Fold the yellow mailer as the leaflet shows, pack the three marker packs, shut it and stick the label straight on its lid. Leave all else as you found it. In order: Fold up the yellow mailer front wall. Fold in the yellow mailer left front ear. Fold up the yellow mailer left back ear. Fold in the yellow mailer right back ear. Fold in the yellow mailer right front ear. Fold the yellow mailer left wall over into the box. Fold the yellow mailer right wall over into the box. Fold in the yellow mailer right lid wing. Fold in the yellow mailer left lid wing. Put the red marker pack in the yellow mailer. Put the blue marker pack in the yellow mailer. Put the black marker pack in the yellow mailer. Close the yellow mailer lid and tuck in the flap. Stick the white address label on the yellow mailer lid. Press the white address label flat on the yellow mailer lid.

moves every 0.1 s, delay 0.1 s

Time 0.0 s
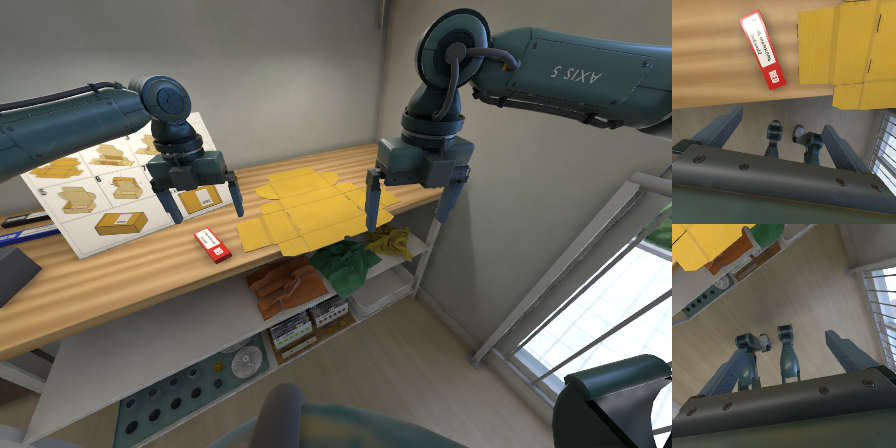C537 R526556319500600501598500519110e597515298 L433572342501600499598500519110e393527279 E489538

hold
R500498500 L500498500
R500493500e500493500 L500493500e500493500
R500486500e500485500 L500486500e500485500
R500480500e500480500 L500480500e500480500
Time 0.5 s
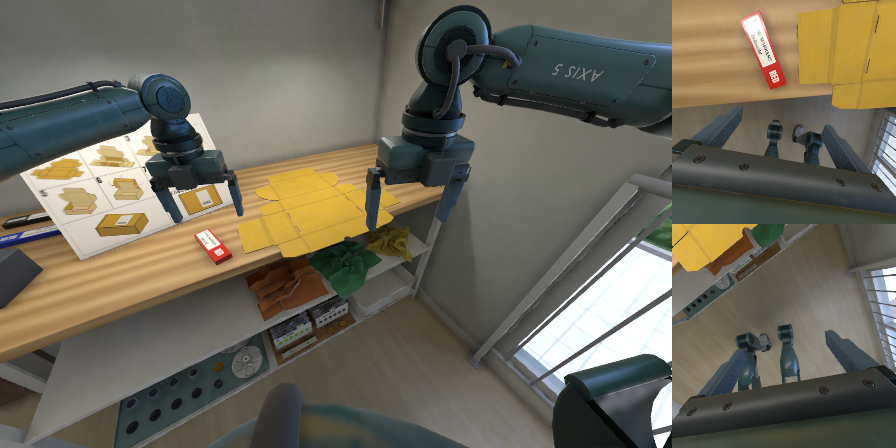C537 R526556319500600501598500519110e597515298 L433572342501600499598500519110e393527279 E489538

R500476500e499478500 L500476500e501478500
R500476500e499478500 L500475500e501478500
R500477500e500479500 L500477500e500479500
R500479500e500480500 L500480500e500480500
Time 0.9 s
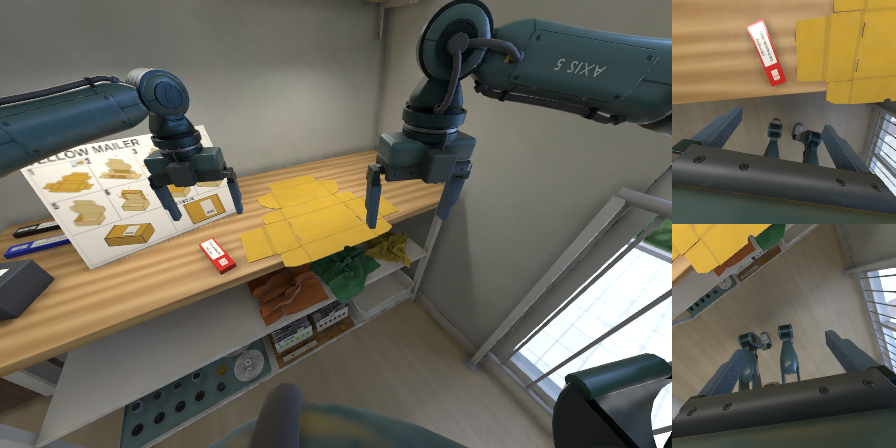C537 R526555319500600501598500519110e597514298 L433570342501600499598500519110e393526279 E489538

R500480500e500480500 L500480500e500480500
R500480500e500480500 L500480500e500480500
R500480500e500480500 L500480500e500480500
R500481500e500480500 L500481500e500480500
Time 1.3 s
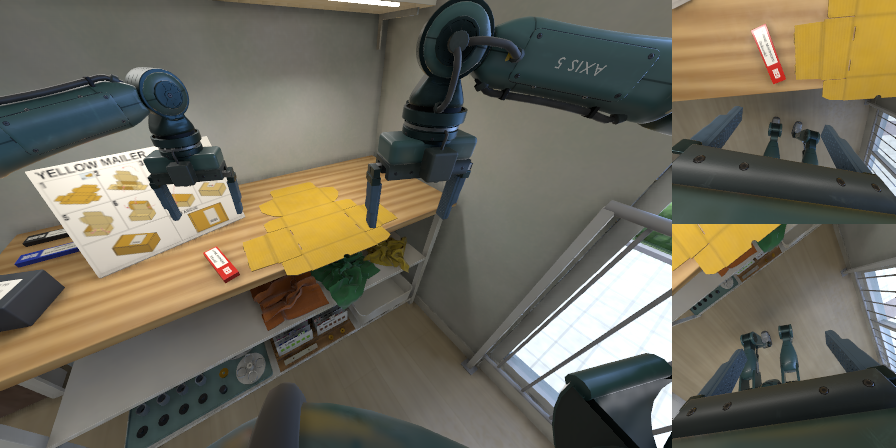C537 R526554319500600501598500519110e597514298 L433570342501600499598500519110e393526279 E489538

R500481500e500480500 L500481500e500480500
R500481500e500481500 L500481500e500481500
R500482500e500482500 L500482500e500482500
R500484500e500483500 L500484500e500483500
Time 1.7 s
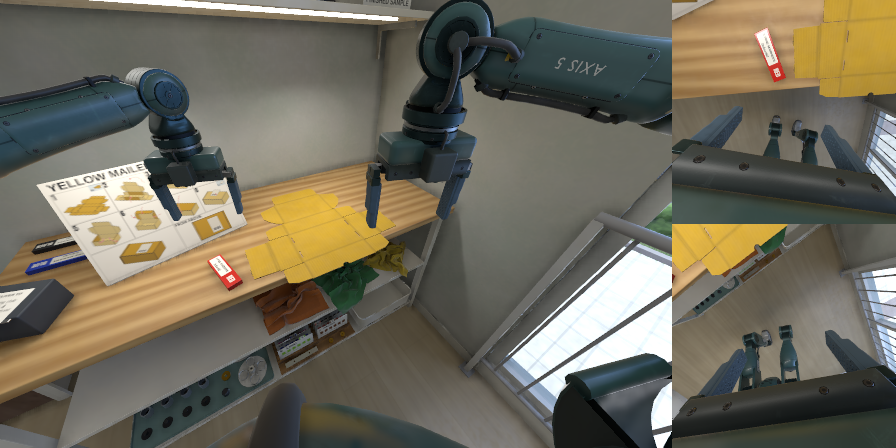C537 R526555319500600501598500519110e597515298 L433570342501600499598500519110e393527279 E489538

R500488500e501484501 L500488500e499484500
R500494500e501490501 L500494500e499490500
hold
R500500500 L500500500
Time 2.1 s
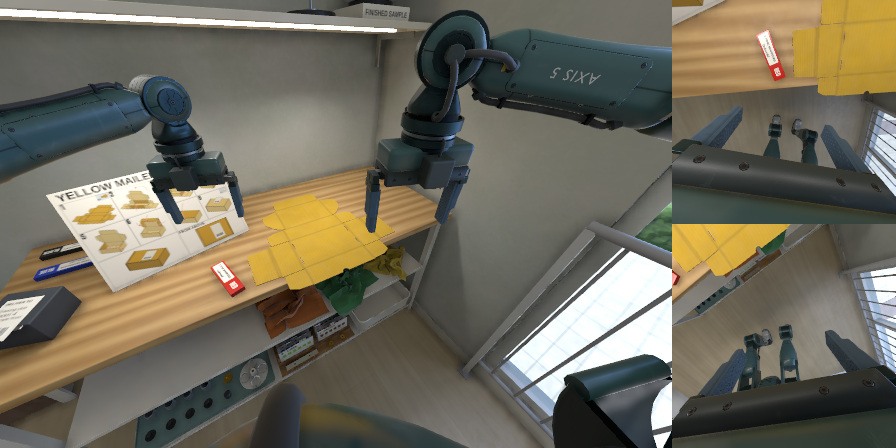C537 R526557319500600501598500519110e597515298 L433572342500600499598500519110e393527279 E489538

hold
hold
hold
B502498502
B506493507
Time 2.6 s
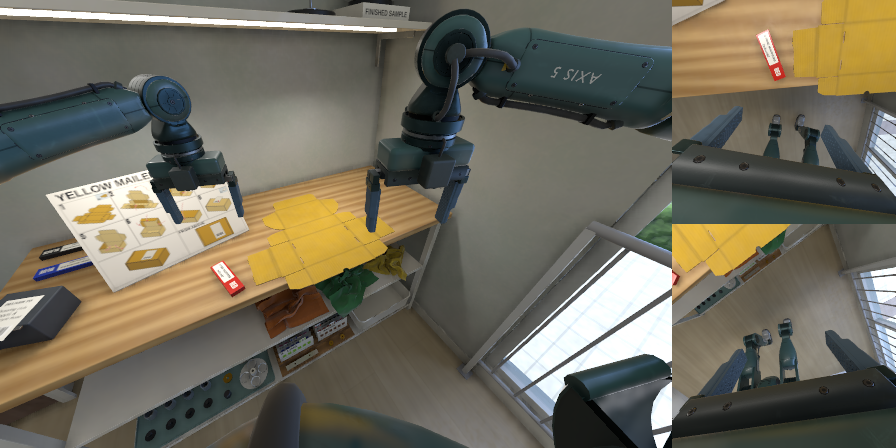C537 R526556319500600501598500519110e598515298 L433572342501600499598500519110e393527279 E489538

B512487512
B517482518
B522477523
B526473527
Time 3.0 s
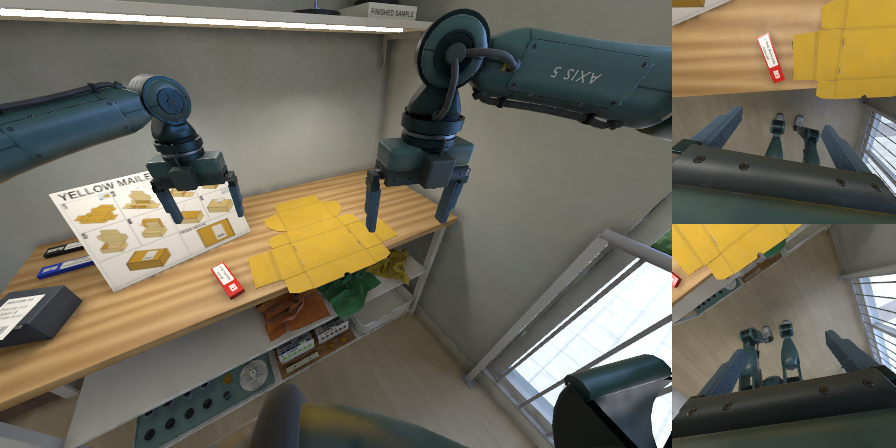C537 R526556319500600501598500519110e598515301 L433572342501600500598500519110e394527280 E489538

B529469530
B531467532
B533466533
B534466534
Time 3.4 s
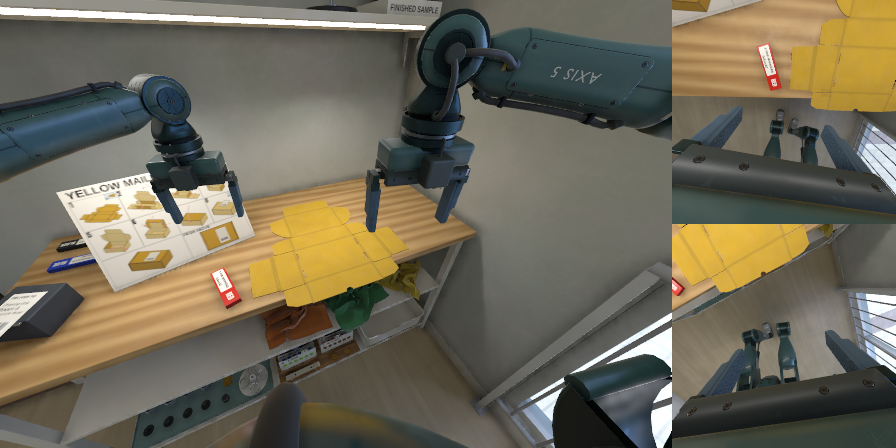C537 R526556319500600501598500519110e598515302 L433572342501600500598500519110e394527280 E489538

B533466534
B531468532
B529470530
B526473527
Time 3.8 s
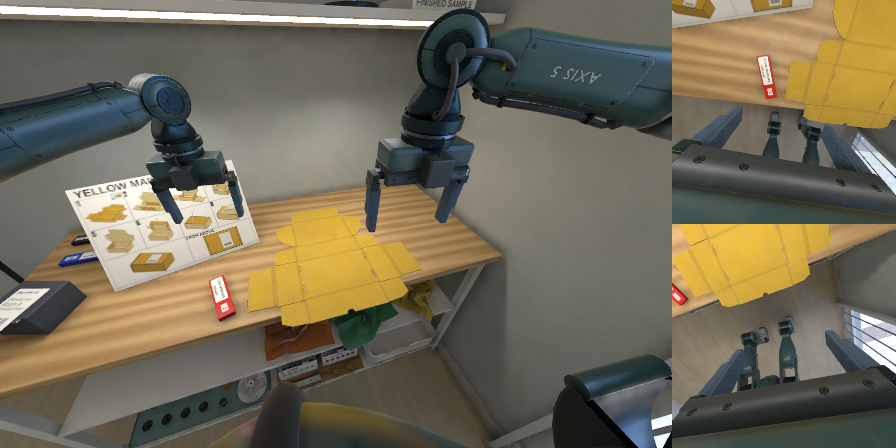C537 R526556319500600501598500519110e598515301 L433572342501600499598500519110e393527280 E489538

B521477523
B517482518
B512487512
B507493507
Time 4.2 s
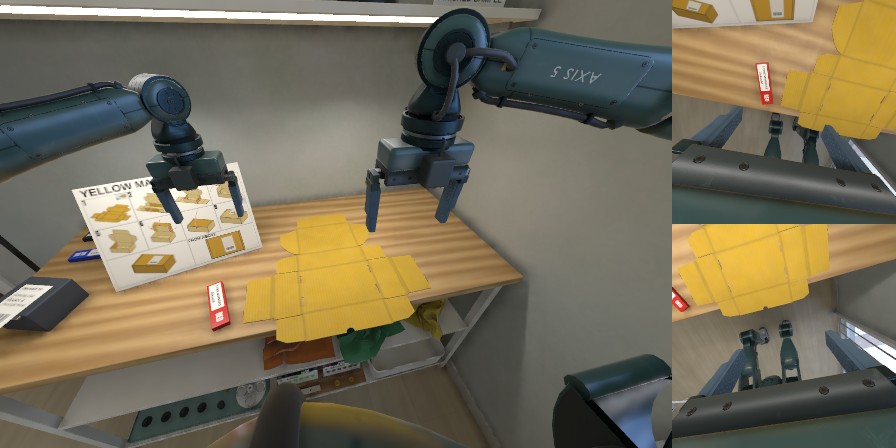C538 R526556319500600501598500519110e597515299 L433572342500600499598500519110e393527279 E489538

hold
hold
hold
hold
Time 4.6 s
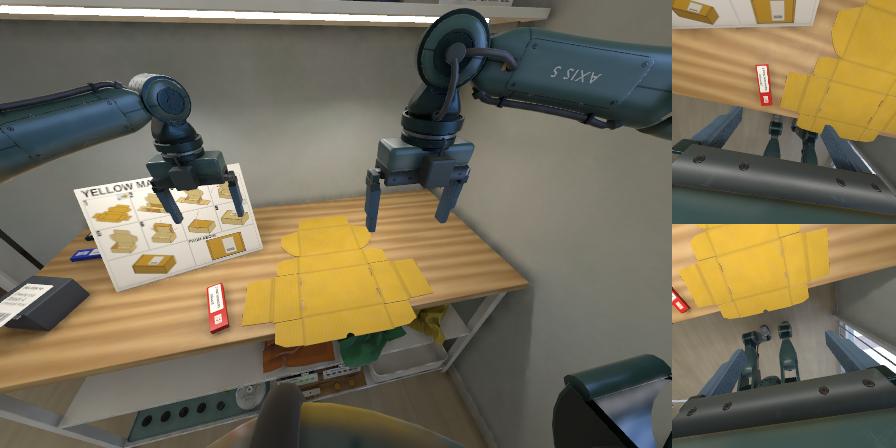C537 R526556319500600501598500519110e598515298 L433572342501600499598500519110e393527279 E489538

hold
hold
hold
E499513
E497536
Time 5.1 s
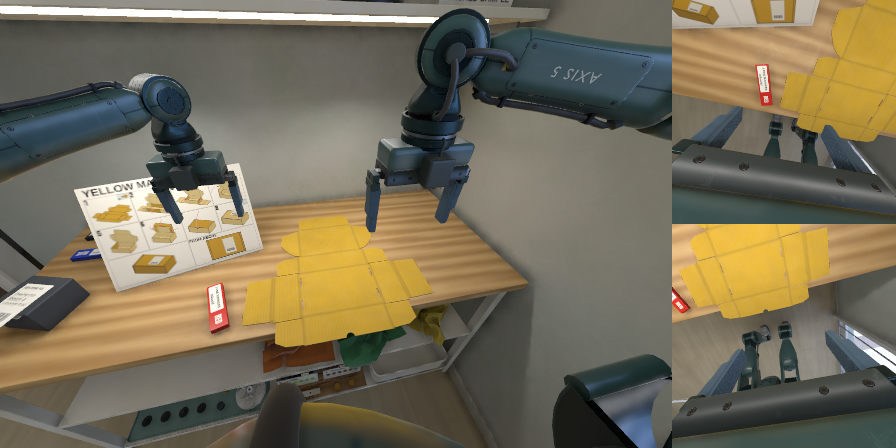C538 R526556319500600501598500519110e597515298 L433572342501600499598500519110e393527279 E489538

E495558
E495563
E496546
hold
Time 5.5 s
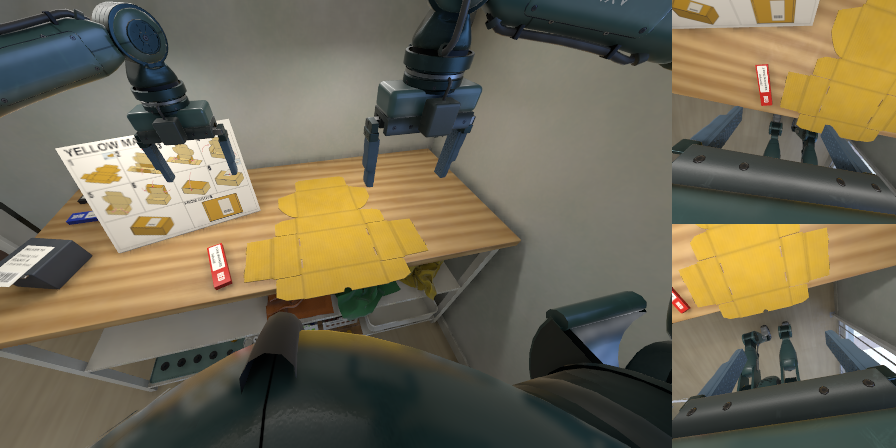C550 R524551322500600501598500521110e596509302 L430567343501600499598500521110e392521279 E488550

hold
hold
hold
hold
hold
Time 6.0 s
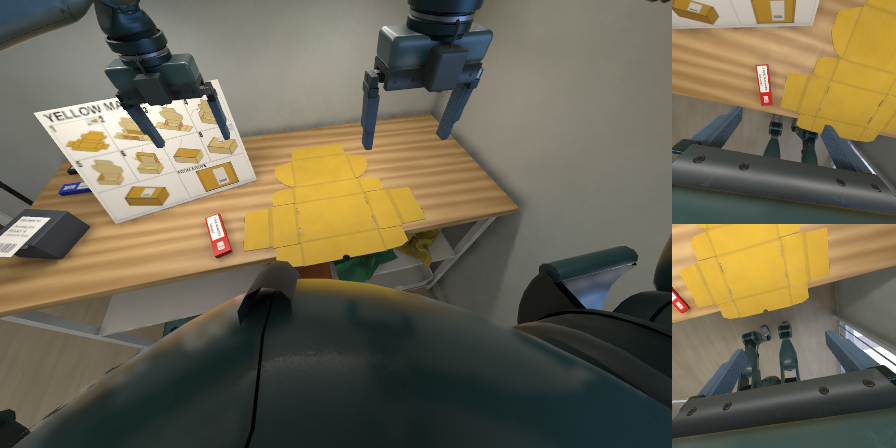C553 R524550322500600501598500521110e596508303 L430565344501600499598500522110e392520279 E487554

hold
R499500500
R498501498498501502500
R495502496496502504500
R492503495493504506500
R489503493491505507500
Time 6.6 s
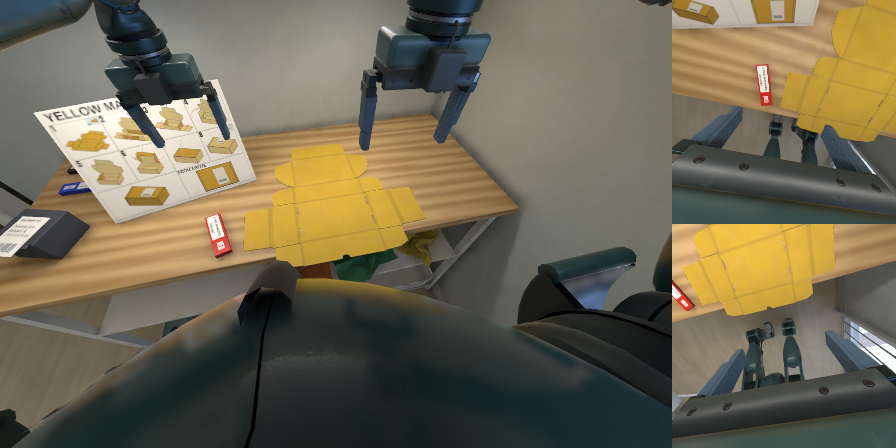C553 R522551321494600495598506518110e596510304 L430565344501600499598500522110e392520279 E487554

R486503491489507510500e503505500
R483502490486509512500e504507500
R481500490484511513500e504510501
R478497491482513514500e504511501
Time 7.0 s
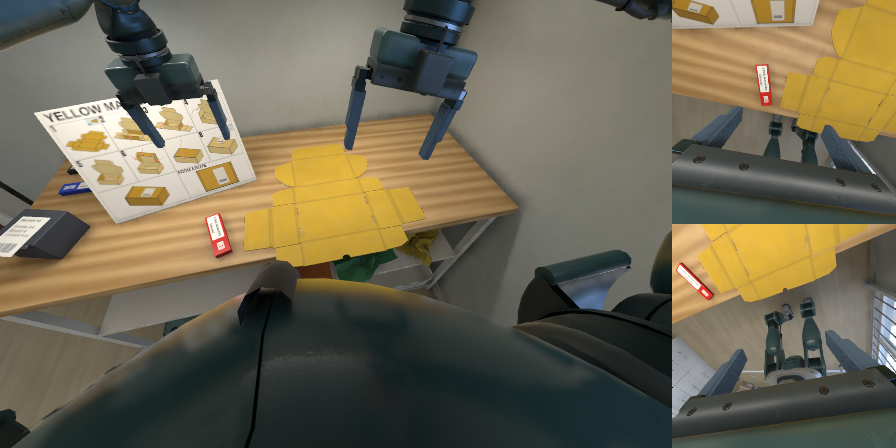C553 R515551317476594477597525502110e597513304 L430565344501600499598500522110e392520279 E487554

R475492493479515516500e505512501
R475488496476517517500e506512500
R474484502474520518500
R474480509472523518500
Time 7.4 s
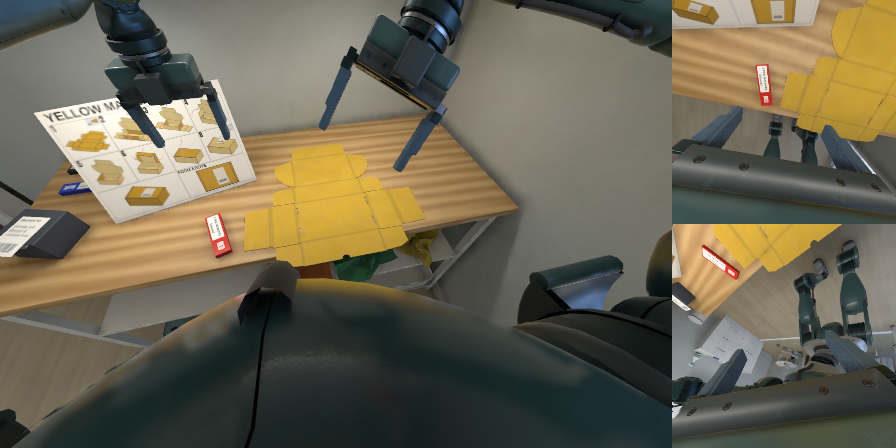C553 R503547315446573458584543466110e599518305 L430565344501600499598500522110e392520279 E487554

R476476517470525518500e508516498
R480473528466527519500e508515497
R486473540464529519500
R493475553462532518500
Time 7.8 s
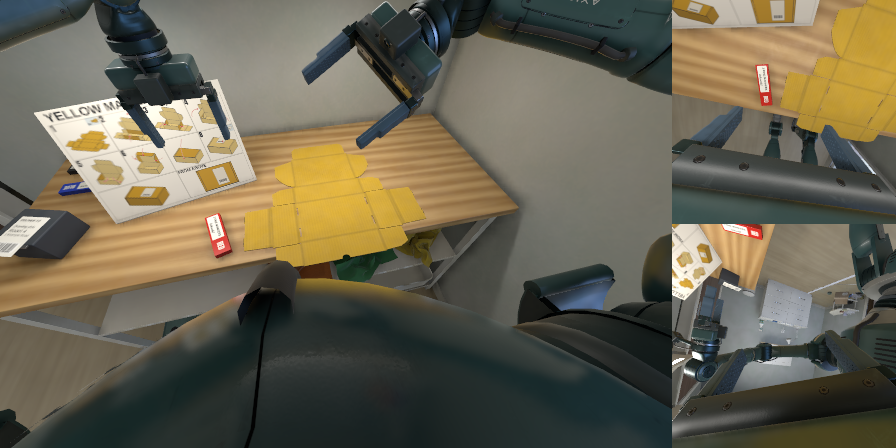C553 R495535327413531461548532418110e602526304 L430565344501600499598500522110e392520279 E487554

R502479565459533517500e509519495
R512486576455535517500e508517495
R521498586449537517500e507517495 Le500498499
R529511589446537518500
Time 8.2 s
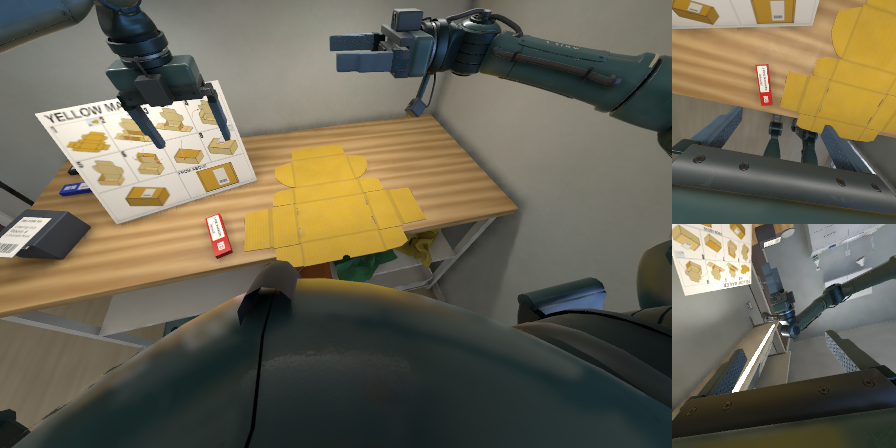C553 R499530359400493505497472404110e605534302 L430566344500600499598500522110e392520279 E487554

R532522584443534518500
R528528571443530519500
R519530555446525520500e494514505
R509528540451521521500e491516507
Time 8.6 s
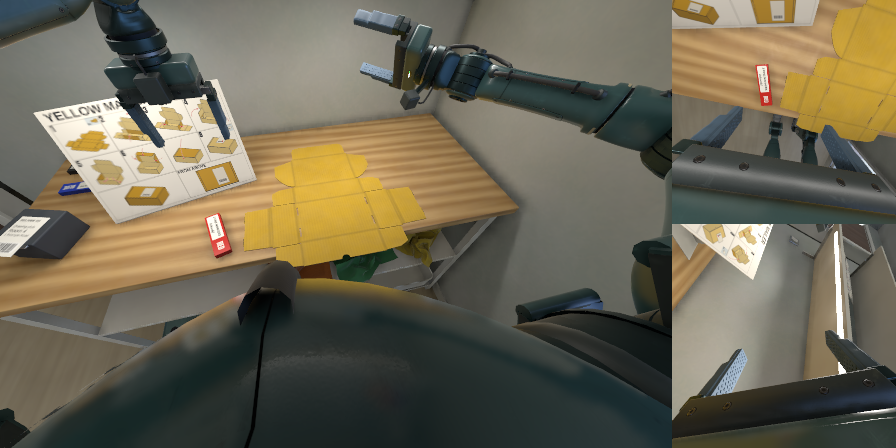C553 R511540391417493556484408464110e605539303 L430565344500600499598500522110e392519279 E487554

R501524529455519523500
R495520520459517523500
R491519513461516523500e486511510
R490516509465516523500e486511509
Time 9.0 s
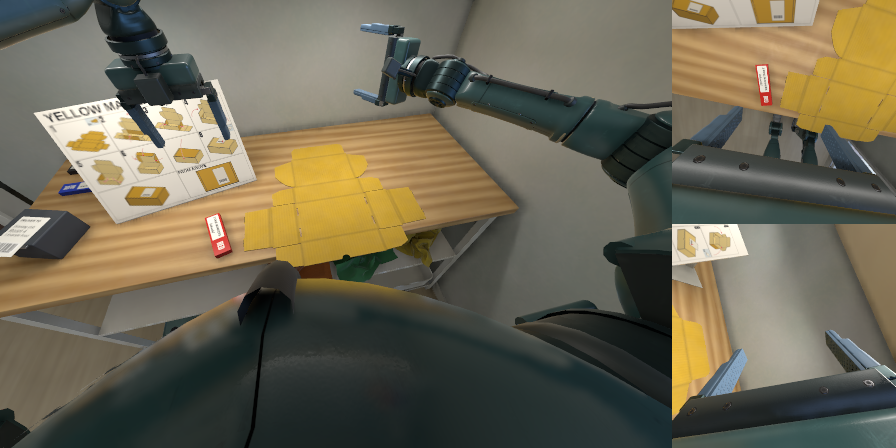C553 R511550401434510574517405528110e600545307 L430565344501600499598500522110e392520279 E487554

R491515505467517524500e485512509
R493515503468518524500e486510508
R495516501469520523500e485510508
R498519499469521523500
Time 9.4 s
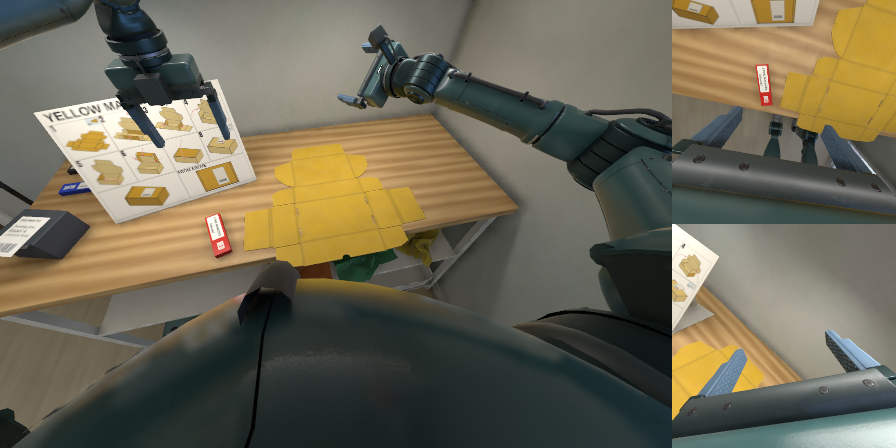C553 R507557403449528581558441557110e593550310 L430565344500600499598500522110e392520279 E487554

R503522498470523522500
R509525497472524518500e486515504
R515528496473524514500e486516503
R521530495476522509500e489516501
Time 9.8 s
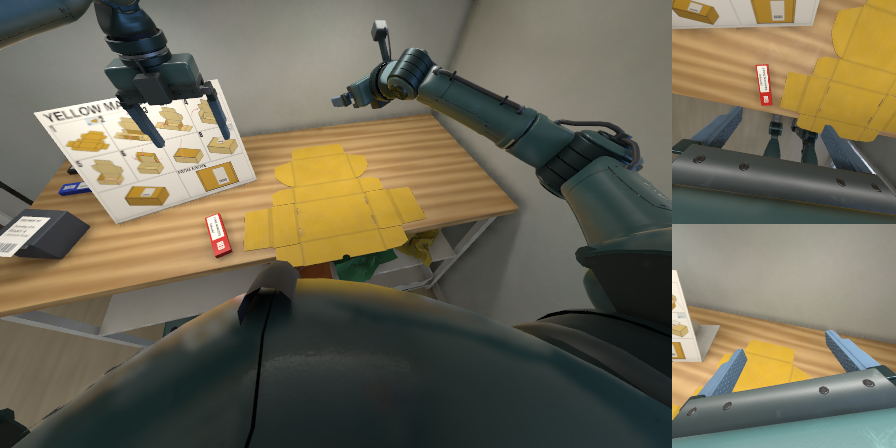C553 R511568402466551579588486546110e587557312 L430565344501600499598500522110e392520279 E487554

R525532493477519504500e491515500
R528533490478516500500e492514499
R530533488480512497500e494513498
R530533487481509496500e496513497
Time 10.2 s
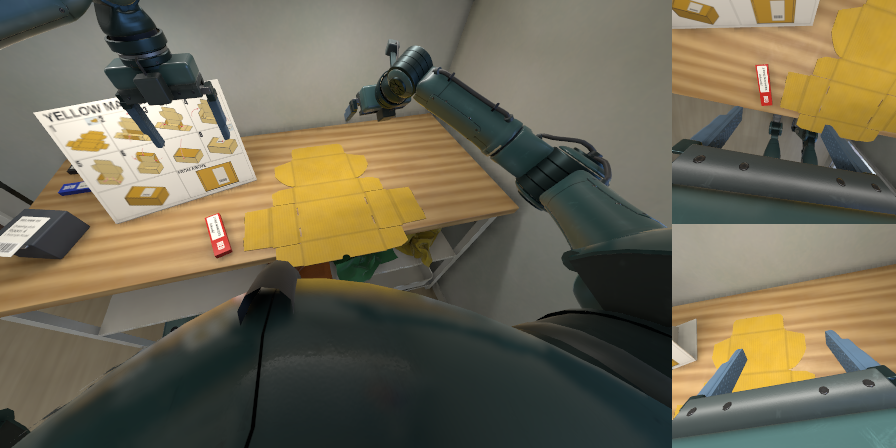C553 R523582398483574565597500525110e584563311 L430565344501600499598500522110e392520279 E487554

R529531485481506495500e497512497
R528529484482503495500e497511497
R524525483484501495500e498510496
R520522484486500496500e498508497
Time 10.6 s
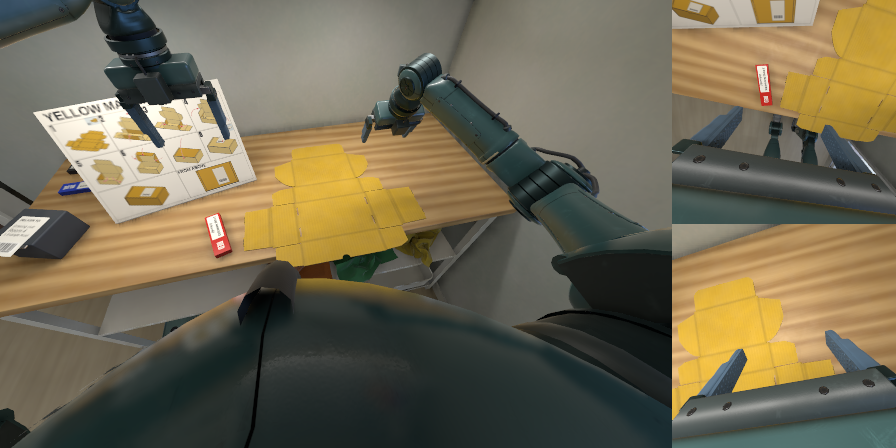C553 R536596390492591541598499520110e583568310 L430565344501600499598500522110e392519279 E487554

R516518486488500497500e499507497
R513513488490500498500e499505498
R510510490492499499500e500504498
R506506493495499499500e500503498
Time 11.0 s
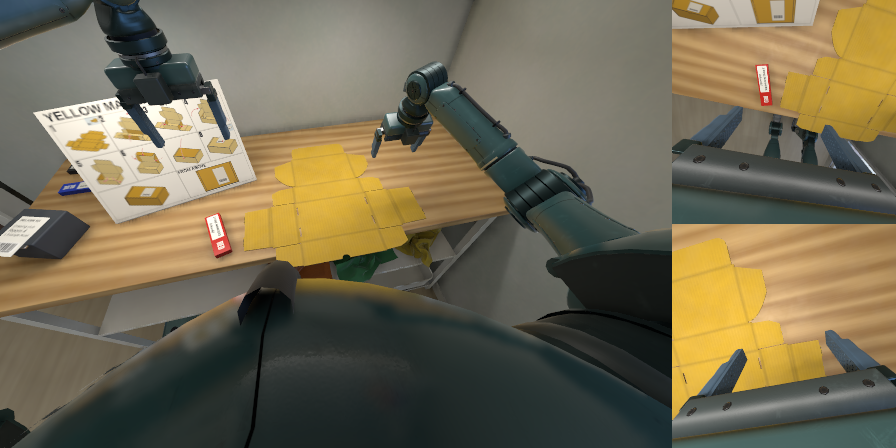C553 R540601385494595529598500520110e583570308 L430565344501600499598500522110e392520279 E487554

R504503497
R501501500499500500500
R500500500
hold
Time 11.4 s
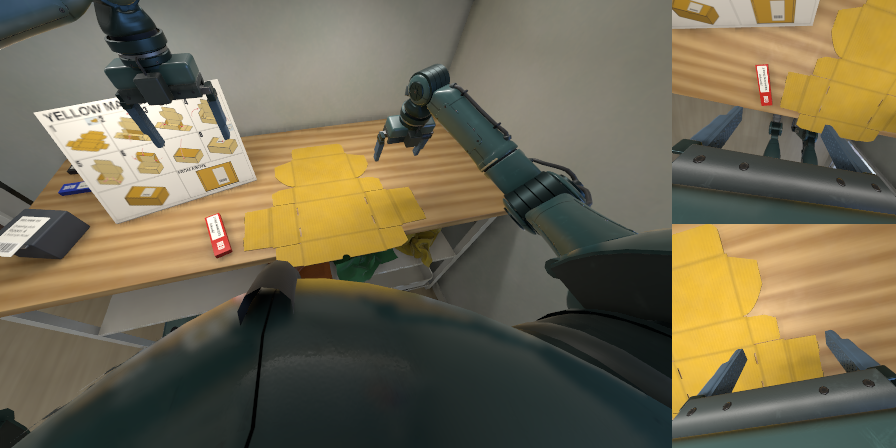C553 R541602384494596527598500521110e583571308 L430565344501600499598500522110e392519279 E487554

hold
R500506500500500500460 L505520508503500501460
R500512500500500500460 L510539515506500501460
R500515501500500500460 L512547518507500501460
R500514500500500500460 L512546518507500502460
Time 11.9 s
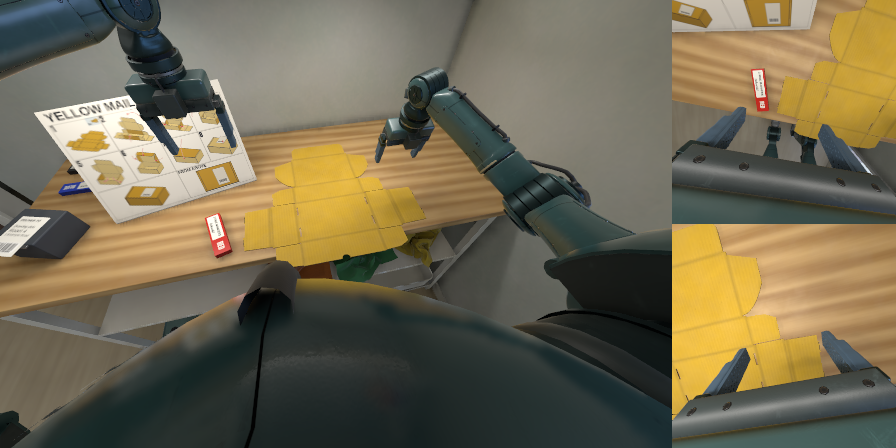C553 R541606384494596527598500521092e583572308 L433576348500600505598499522093e393526281 E487554

R500514500501500500460 L513546518507501502460
R500514500500500500460 L512545518507501501460
R500514500500500500460 L512546518507500501460
R500514500500500500460 L512545518508500502460e513519509
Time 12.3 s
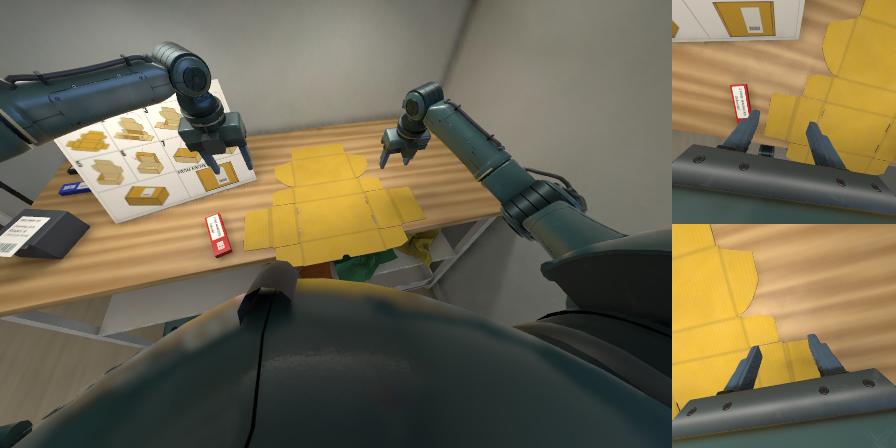C553 R541612385494596527598500521056e583574306 L438596355497599515598500521057e398536286 E487554

R500514500500500500460 L512545517508500502460e514519508
R500513500500500500466 L511543517507500501465e515521507
R500509500 L508532512505500501500
R500506499 L505519507503500501500
